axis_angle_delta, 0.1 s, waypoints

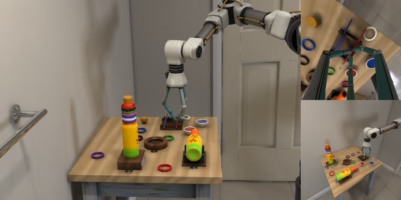R 530 -212 29, 0 0 -100, -100 -6 0, 15, tips 0 -6 199, 16 8 199, -16 8 199. Camera 337 1419 636, 17 -94 -30, -98 -17 -5

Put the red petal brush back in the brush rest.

position: -0.1 0.0 0.1; gripper: 0.0; thumb: 0.0 0.1 0.0; index: 0.0 0.0 0.1; middle: 0.0 0.0 0.1
